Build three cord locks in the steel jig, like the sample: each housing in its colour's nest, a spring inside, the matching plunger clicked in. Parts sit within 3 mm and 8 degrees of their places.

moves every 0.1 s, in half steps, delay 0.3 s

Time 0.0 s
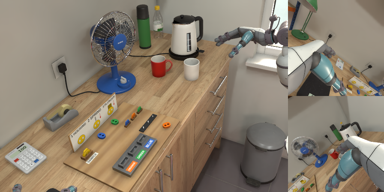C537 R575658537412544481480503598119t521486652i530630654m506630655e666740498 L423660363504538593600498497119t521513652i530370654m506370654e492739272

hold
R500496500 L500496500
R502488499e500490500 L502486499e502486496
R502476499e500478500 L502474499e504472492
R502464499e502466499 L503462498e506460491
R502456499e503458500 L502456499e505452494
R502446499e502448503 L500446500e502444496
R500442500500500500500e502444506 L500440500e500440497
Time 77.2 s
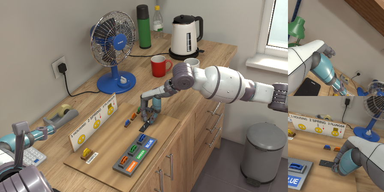C537 R488712488479593469421503561000t521545654i524572655m508554593e630698493 L423607363504537593600499496119t521513652i530370654m506370654e498682268

Rt500504498i500495498m500500499
Rm500500496
Ri501496498
Rm500500496
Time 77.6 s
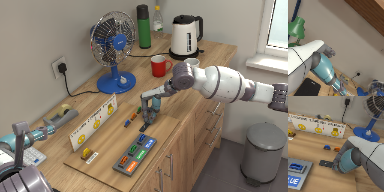C537 R488712488479593469421503562000t521547654i525568656m508554593e630698493 L423607363504537593600499496119t521513652i530370654m506370654e498682268

Rm500500496
hold
hold
R500500500
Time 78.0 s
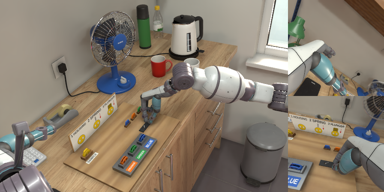C537 R488712488479593469421503562000t521547653i525568655m508554589e630698493 L423607363504537593600499496119t521513652i530370654m506370654e498682268

R500498500
R500496500
hold
R500496500
hold
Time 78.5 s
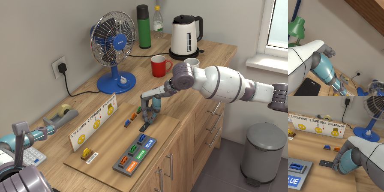C537 R488712488479593469421503561000t521547653i525568655m508554586e630698493 L423607363504537593600499496119t521513652i530370654m506370654e498682268

hold
hold
hold
R500498500
R499496498
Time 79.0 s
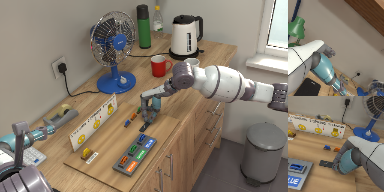C537 R488711488479593469421503561000t521547653i525568655m508554586e630698493 L423607363504537593600499496119t521513652i530370654m506370654e498682268

hold
R500498500
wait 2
R499488496
R497476490t501504499i500496499m500500499
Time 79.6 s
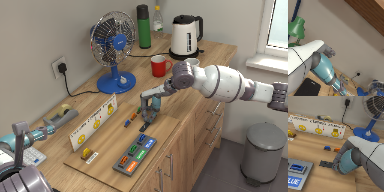C537 R488711488479593469421503561000t521547653i525568655m508554586e630698493 L423607363504537593600499496119t521513652i530370654m506370654e498682268

R495468474499500498500
R490468454
R487466434498500497500
R483466422499500496500
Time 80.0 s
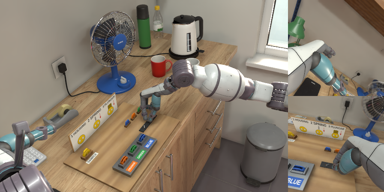C537 R487707486479593469421503562000t521547653i524568655m508554585e628697494 L423607363504537593600499496119t521513652i530370654m506370654e498682268

R482468418499500496500
R482474418498500497500
R485480428498500497500
R489488440498500497500e463502488
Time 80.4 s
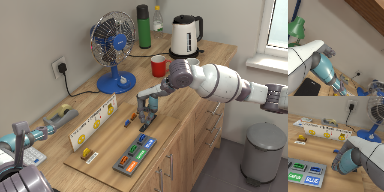C537 R485701474481593468421505562000t521547653i524568655m508554585e622698492 L423607363504537593600499496119t521513652i530370654m506370654e498682268

R493502458
R496512478
R498510491
R499504498
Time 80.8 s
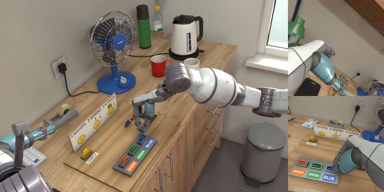C537 R482698460483593467422508562000t521547653i524568655m508554585e612699489 L423607363504537593600499496119t521513652i530370654m506370654e498682268

hold
hold
hold
R498502497511500491500
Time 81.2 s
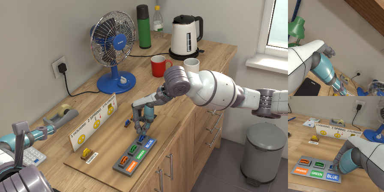C537 R482699458483593467422508562000t521547653i524568655m508554585e611700488 L423607363504537593600499496119t521513652i530370654m506370654e498682269

R495506494520498487500
R495506494517498489500
R498508497
hold
R501504502
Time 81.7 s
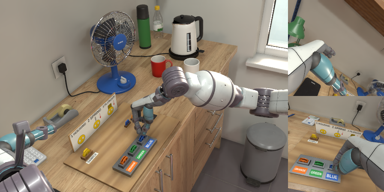C537 R481700458487595473422507562000t521547653i524568655m508554585e608698488 L423607363504537593600499496119t521513652i530370654m506370654e498682268

hold
R502502499
R503500498
hold
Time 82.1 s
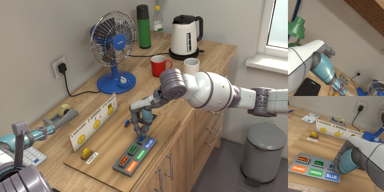C537 R481701458489596476422507562000t521547653i524568655m508554585e607698488 L423607363504537593600499496119t521513652i530370654m506370654e498682268

hold
R500500500
hold
hold
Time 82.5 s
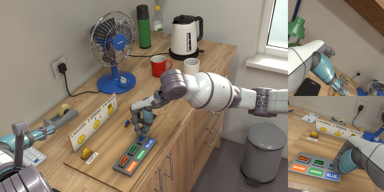C537 R482701458489596476422507562000t521547653i524568655m508554585e607698488 L423607363504537593600499496119t521513652i530370654m506370654e498682268

hold
R500502500501500502500
hold
R500504500
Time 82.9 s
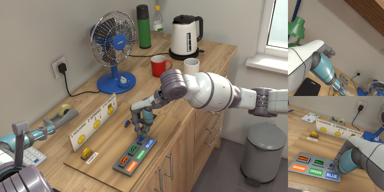C537 R482701458489596476422507562000t521547653i524568655m508554585e607698488 L423607363504537593600499496119t521513652i530370654m506370654e498682268

hold
R500504500
R498504501
R498504501
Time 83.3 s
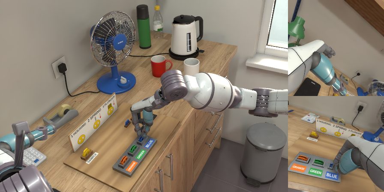C537 R482702458489596476422506562000t521547653i524568655m508554585e608698488 L423607363504537593600499496119t521513652i530370654m506370654e498682268

R500504500
hold
R500500500
hold
